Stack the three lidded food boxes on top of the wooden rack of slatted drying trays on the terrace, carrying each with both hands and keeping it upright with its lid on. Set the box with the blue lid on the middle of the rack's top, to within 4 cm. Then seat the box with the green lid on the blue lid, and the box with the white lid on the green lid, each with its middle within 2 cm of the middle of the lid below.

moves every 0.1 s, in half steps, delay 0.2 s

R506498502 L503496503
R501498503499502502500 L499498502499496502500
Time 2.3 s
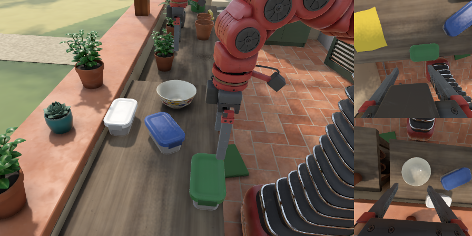C537 R506594491500600500490500400080e555525501 L527594355500600500510500600080e577527362

R499498502497504503500 L493498502500492506500
R496498501494508506500 L485498501501484511500
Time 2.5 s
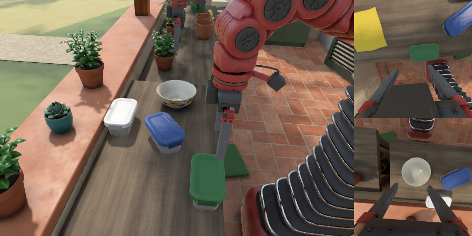C537 R506594491500600500490500400080e555525501 L527594355500600500509500600080e577527362

R492498498491510510500 L476496503501476515500
R487498496488512513500e506518527 L468494502502468520500
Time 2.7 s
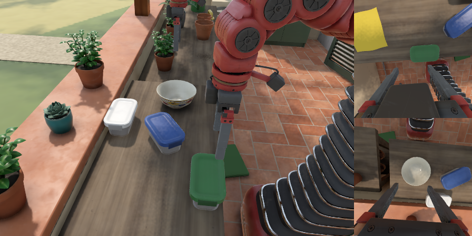C537 R505594491499600499488499401080e555526502 L526595355498600500506500600080e577527362

R485500493486514512500e505516529 L463494503501464523500e505544504
R484496491483516514500e507506530 L461496502502460526500
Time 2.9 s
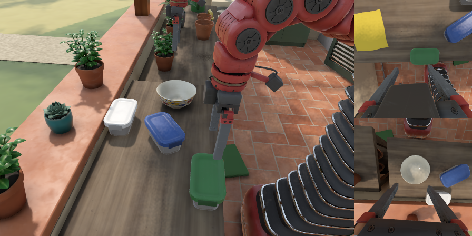C537 R504594491495600496485495401080e556529504 L524595355493600500498499600080e578528362

R482496490483516514500e507512530 L462498507502460526500e507564517
R483496488483516514500 L462494509504464527500e498572533
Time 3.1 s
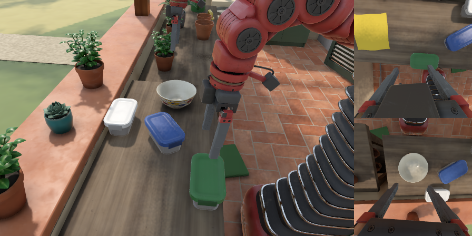C537 R502594490492599492481491402080e556529507 L520594355486599500487499599080e579532362

R487496489486514512500 L467492511505466525500e484582550
R487496488486514510500 L473494512505468523500e476584568
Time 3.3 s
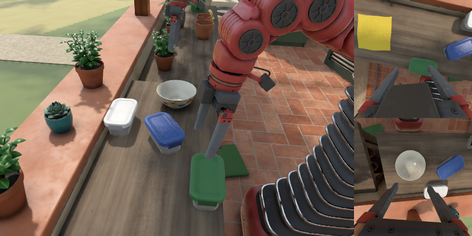C537 R501594489488599488477486404080e557531509 L517594356479598498477497597080e579537364

R488500486486514510500e507518513 L478500516508466521500e473576578
R485498481484514512500e509506518 L477502518510464522500e474566582
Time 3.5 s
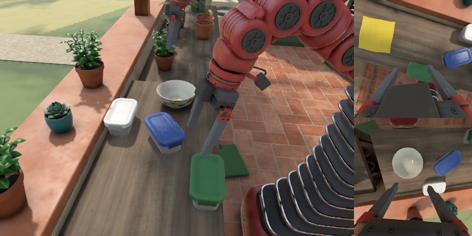C537 R499593488484598485474481405080e558533510 L514593356472596498468493595080e578544369

R484496476484516512500e512508516 L479502525512462523500e476558589
R487494475481516513500e510520514 L483498528513462525500e480550590
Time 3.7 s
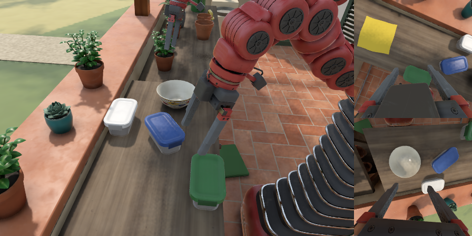C537 R498594486481596482471477407080e559534511 L512593358466594498460488591080e576550375

R488498471480516510500 L483496532513462525500e483544593
R486496470479516512500 L485496535515462526500e484542589
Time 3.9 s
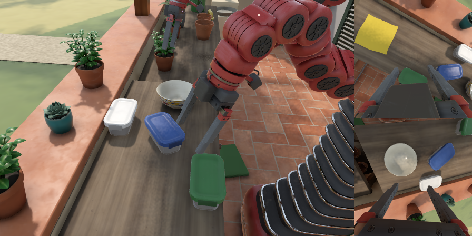C537 R497593484477595478467472410080e560535512 L510594360460592498451481585080e575554383

R488496467480514510500 L484496537515464526500e487542586
R488496465482514511500 L485496539517464526500e491542581
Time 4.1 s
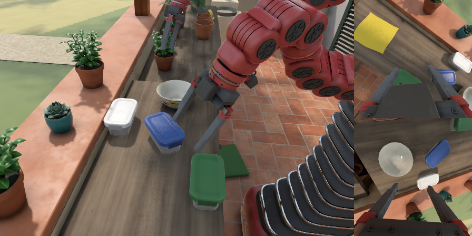C537 R495593482473593474464465413080e561538513 L509593362454589497444474579080e574557390

R488496465482514511500 L487494542517466526500e495542576
R489494463480516510500 L490494545519466527500
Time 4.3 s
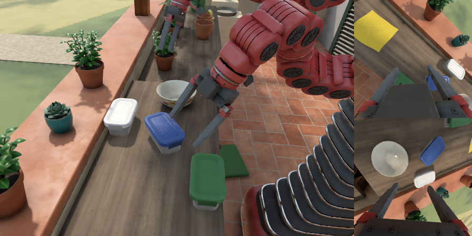C537 R494593479469590471462460417080e562541513 L507593365448585496439466571080e573561397

R490496459478516510500 L493494548521468528500
R490496459478516510500e506528494 L493492548521468528500e513534571
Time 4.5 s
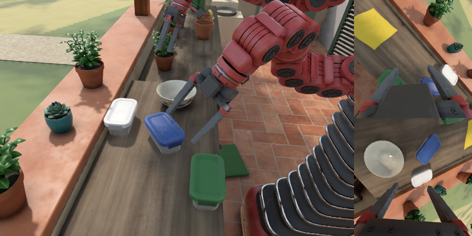C537 R493593476465588467460454421080e563544512 L506593369442581496435457563080e573564403

R489494455480514510500e510544474 L494494553523468526500e514534574
R491494455480514510500 L496494551523468526500
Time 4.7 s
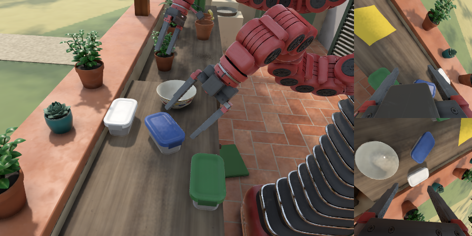C537 R492593472461585464458449425080e565547510 L505593373436577495434448554080e574566409

R493498449479512508500 L499494556525470527500
R492496451479514508500 L501492557527472527500e533530575
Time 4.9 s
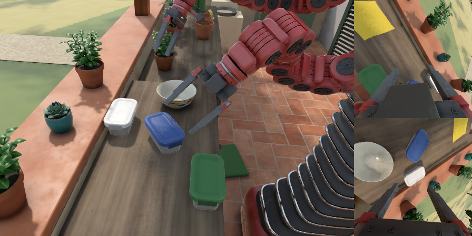C537 R491592468458582461456443430080e566551508 L505592377431572494433440544080e576569415

R494496448479512508500 L503494562527474527500e538532577
R494492448478514510500e515544459 L507492565527474527500e541536576
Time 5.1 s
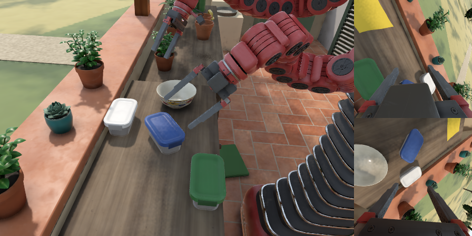C537 R490592464455578457455439435080e567554506 L505592381426567493435432534080e578571421

R492492445478512510500e513550452 L508492568529474528500e545538575
R493494443476512509500e512550449 L510494566529474528500e550544575
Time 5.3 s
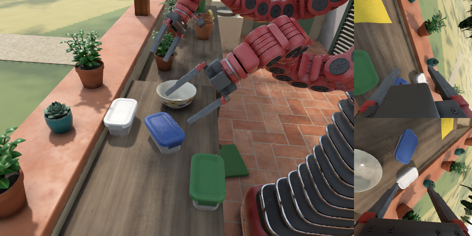C537 R489592460451575455454434441080e568557503 L505591386422562493439425524080e581574427

R494496446479512508500 L511494564528478526500e551542564
R497496451481510507500 L511492558524482524500e550534560
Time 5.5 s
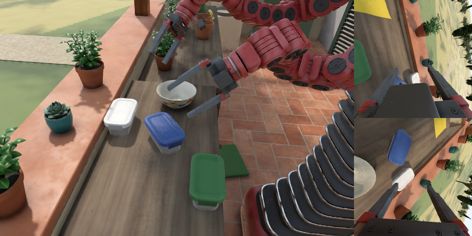C537 R488592456448570452454429447080e569562498 L506591392418556492443419513080e585577434

R498496460486508504500 L511496550519486519500e541526549
R500498468491506503500 L507494538514488515500e532520537
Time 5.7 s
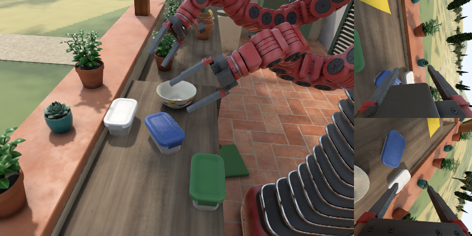C537 R487591451445566449454425453080e571565495 L507591397414551491449414503080e590580439

R500496481493504502500 L505496523510492509500
hold
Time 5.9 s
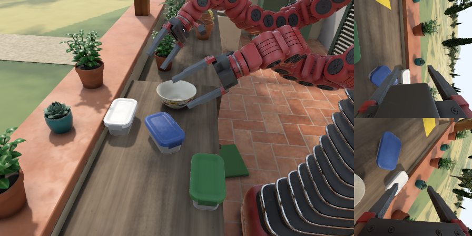C537 R487591449444564448453423456080e571566493 L507590400412547490453412498080e593582442

R503498499
hold
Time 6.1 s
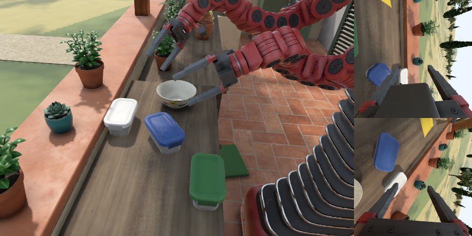C537 R487591447443563448453423458080e572566492 L507590402412546490455411495080e594582443

hold
hold
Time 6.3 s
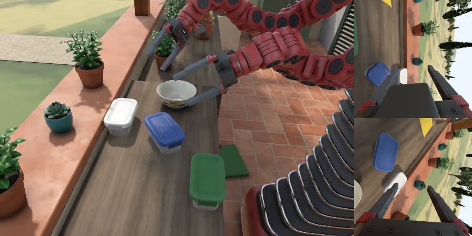C537 R487591447443563448453422458080e572566492 L507590402411545490455411495080e594583444

hold
R504494501 L504496499
L506494500
hold
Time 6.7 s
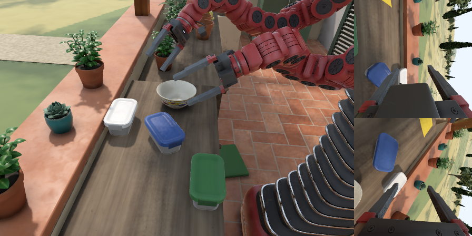C537 R487591447443563448453422458080e572566492 L507590402411545490455411495080e594583444

L504496501
hold
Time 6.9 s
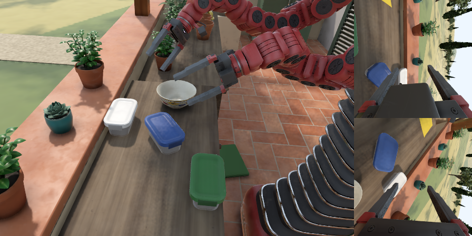C537 R487591447443563448453422458080e572566492 L508590402412545490455411495080e595582444

hold
R504500501 L502500501
R504508499e499512502 L502508501e499512497
R504524499e499526502 L502522501e497528497
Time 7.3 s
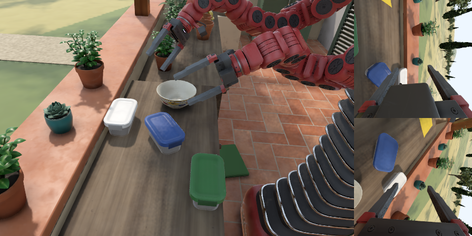C537 R487591447443563448453422458080e572566492 L508590402412545490455411495080e595582444

R503540499e497542501 L503540499e499544497
R502554501e499554502 L503556499e503554499
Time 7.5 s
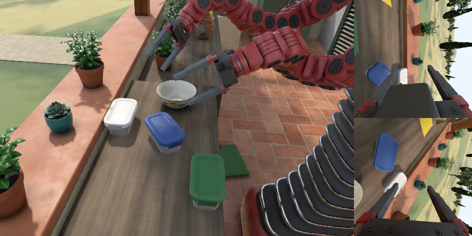C537 R487592447443563448453422458080e572568492 L508591402411545490455411495080e595584444

R502558501e499558502 L502560501e502556501
R502558501e499558502 L504560501e502558501
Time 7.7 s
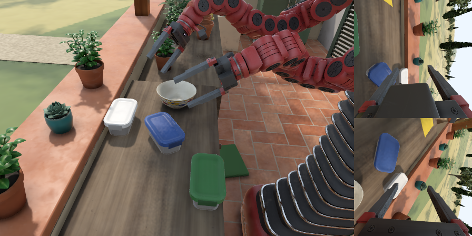C537 R487596447443563448453422458080e572572492 L508595402412545490455411495080e595588443

R503550499e499554504 L504552501e498554499
R502552501e499554504 L504552501e498556499
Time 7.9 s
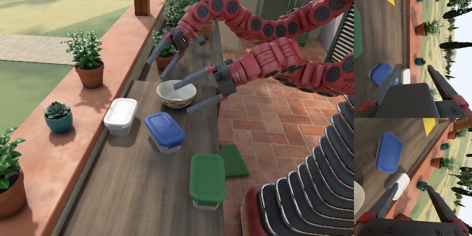C537 R487601447443563448453422458080e572577492 L508600402412545490455411495080e595593444

R503548499e499552504 L502548501e496552499
R504554501e499554504 L502552501e498554499
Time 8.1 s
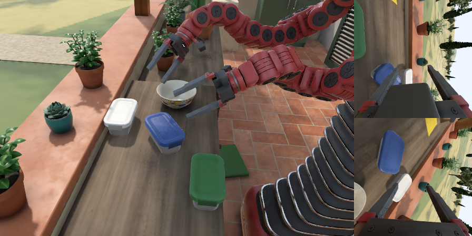C537 R487605447443563448453422458080e572581492 L508605402412545490455411495080e595597444

R504550499e499552504 L502550501e498552499
R504550501e499552504 L502550501e498552499
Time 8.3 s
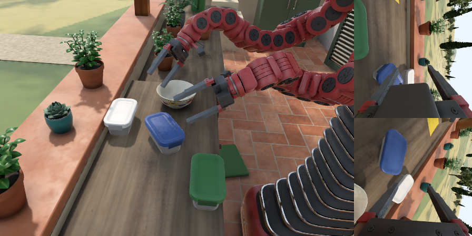C537 R487610447443563448453422458080e572586492 L508609402412545490455411495080e595602444

R502548501e497550503 L502548501e496552499
R502546501e497550503 L502546501e496550499
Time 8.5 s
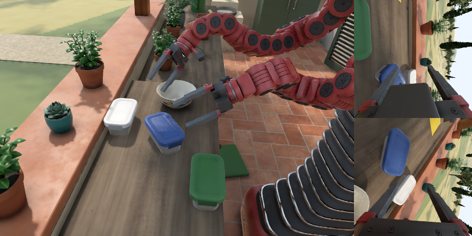C537 R487614447443563448453422458080e572590492 L508614402412545490455411495080e595606444

R502548501e497550503 L502548501e496552499
R503542499e497546503 L502542501e494548498
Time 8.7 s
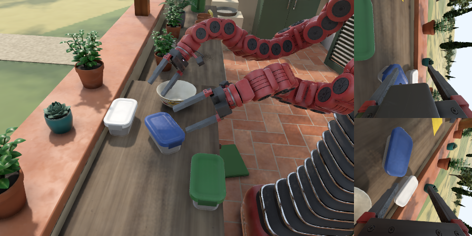C537 R487619447443563448453422458080e572594492 L508618402412545490455411495080e595610444

R502532501e496538505 L502532501e492542499
Re494524505
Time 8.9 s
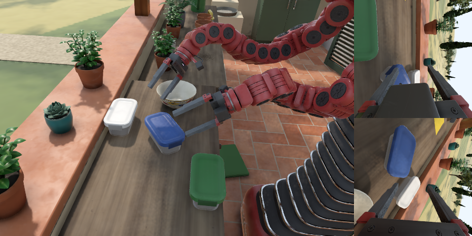C537 R487623447443563448453422458080e572599492 L508622402412545490455411495080e595614444

hold
hold
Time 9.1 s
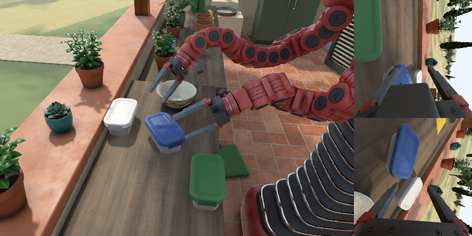C537 R487625447443563448453422458080e572601492 L508625402412545490455411495080e594617443

L504500499
hold
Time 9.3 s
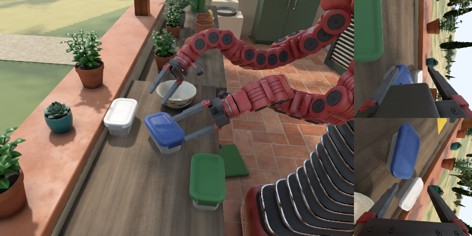C537 R487626448443563448453422458080e572602492 L507625402411545490455411495080e594617443

hold
R503500499 L502502501
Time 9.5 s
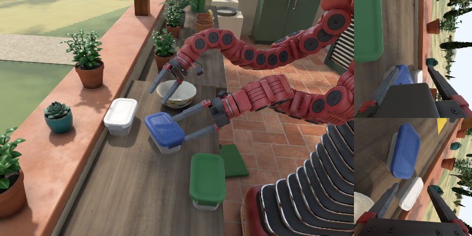C537 R487626448443563448453422458080e572602492 L508625402411545490455411495080e594618443

R501512498 L503514499
R501528496 L503534497
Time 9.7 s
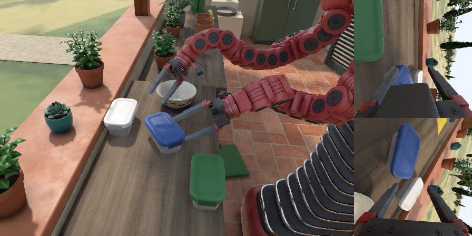C537 R487626448443563448453422458080e572602492 L508625402411545490455411495080e595618443

R498548493499498502500 L501556496500498500500
R495562490 L496572499e523556488
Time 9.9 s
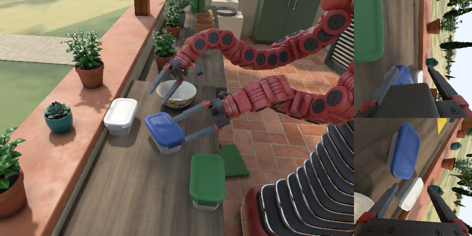C537 R487627447443563448453422458080e572603492 L508626402411545490455411495080e595619443

R488572484502496501500 L486574504e520556490
R482572477 L477572512500498500500e513552492
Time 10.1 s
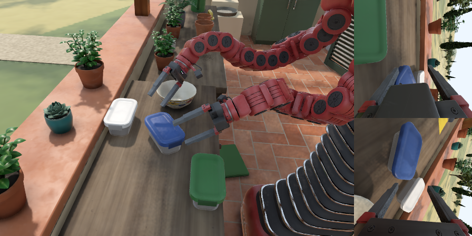C537 R487631447443563447454422458080e572605492 L508631401412546489455411495080e597622443

R478558476 L474552517
R482540477 L474530515
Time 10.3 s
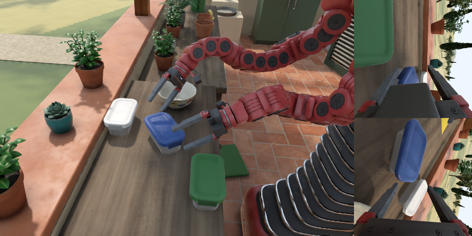C537 R485637445443563447454422457080e571607492 L506638402412546489455411495080e599627442

R489524475 L476514516
R494518473 L478504516
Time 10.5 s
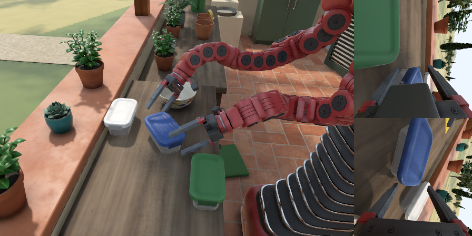C537 R483642443444563447454423456080e569607493 L504642403412546489455411494080e599629442

R500510473 L481502519
R503506476e496492492 L485502520
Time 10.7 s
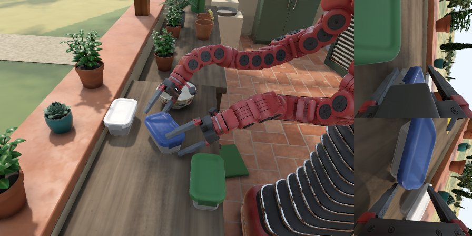C537 R482644441444563447454423456080e568607493 L502643404412545488455411494080e598629442

R508502482e495494494
hold
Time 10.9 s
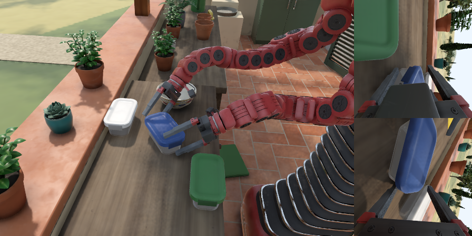C537 R482645439443563447454423456080e568606492 L500644406412546488455411494080e597629443

L498496508
R507500490496498499500
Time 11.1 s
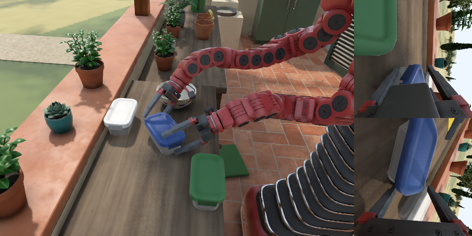C537 R482645439443563448455423456080e568606492 L499644406412546488455411495080e597629443

hold
hold
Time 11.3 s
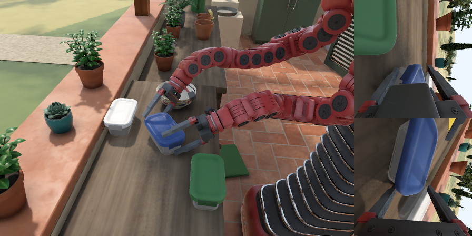C537 R482645438443563448455423456080e568606492 L499644406412546487454411495080e597629443

hold
hold
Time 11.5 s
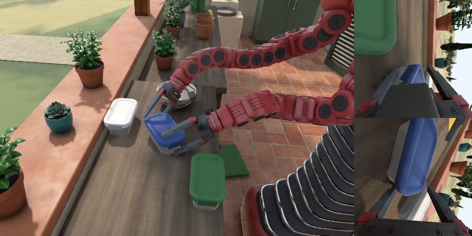C537 R482645438443563448455422456080e568606492 L499644406412546487454411495080e597629443

R508492494496500499500 L498488512
R509480497496502499500 L497478516504504501500
R513464500496506499500 L496460518504508501500
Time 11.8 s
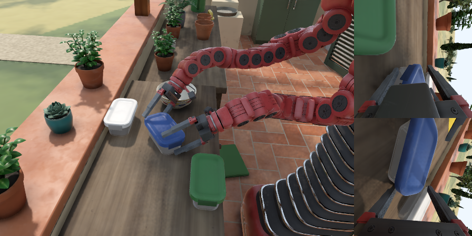C537 R482645439443563448455422456080e568606492 L499644406412546487454411495080e597628443

R515448499496510499500 L494446513503512503500
R517444486496514499500 L488442498503518503500
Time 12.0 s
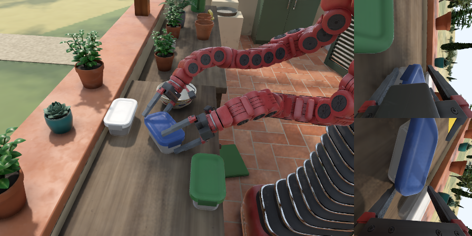C537 R482643440442563448455422456080e569606492 L499642407412546488454411496080e597627444

R515444473496520499500 L482446484504524501500
R515456454497524497500 L478456464504528501500
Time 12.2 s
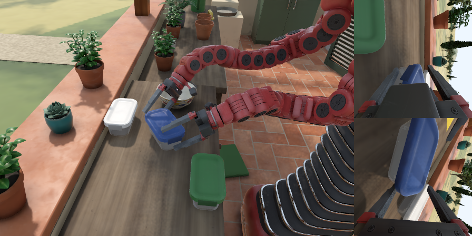C537 R482639440440563451453422458080e571605489 L499637407412546491454411497080e594625442

R515464440496528499500 L474464450504530501500
R515472427496530499500 L473472439504532501500
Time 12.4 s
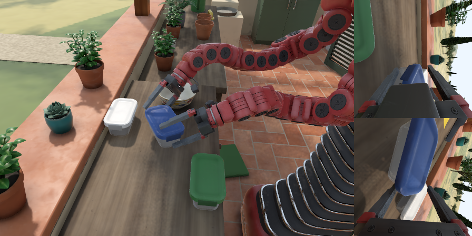C537 R483635438437563454450422461080e572604484 L497634404411546497454411500080e590623436

R517482421496532499500 L473480433504534501500
R516490415496532499500 L472486428504534501500
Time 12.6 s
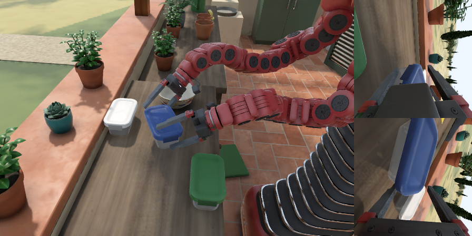C537 R484633434434563460447422465080e574604478 L494632398411546504454411504080e586622428

R515494412496532499500 L472492428504536501500
R516498411496532501500 L473492426503534503500
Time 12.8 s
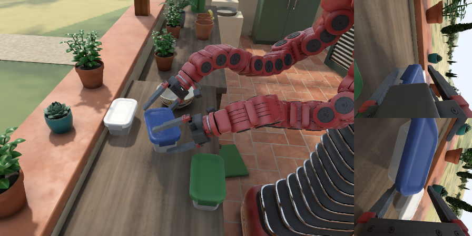C537 R484632428430563466444423470080e576604470 L492631392412547512454412508080e582621416

R516500409496532501500 L474494429503534503500
R518502411496532501500 L477500434504534501500
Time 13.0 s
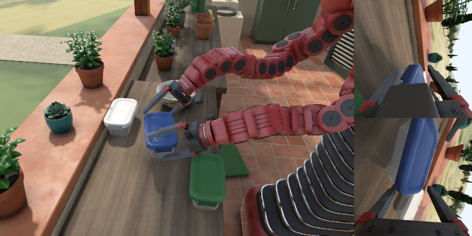C537 R485633422428564472442423475080e577603463 L489631385414546520455411513080e580620403

R516502415496530501500 L478504438504534501500e506474315
R518506422496528501500 L482514446504534499500e511468321
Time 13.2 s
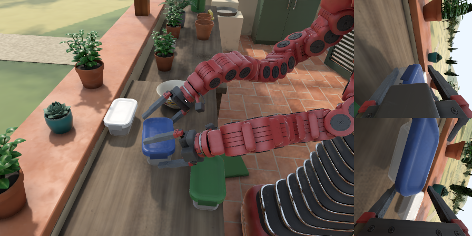C537 R485633415426564479440423480080e578602456 L486631379416546527457411517080e580618390

R516510430495528503500 L487520454506530500500e508460335
R517514440493524502500 L491522463506526500500e504452363
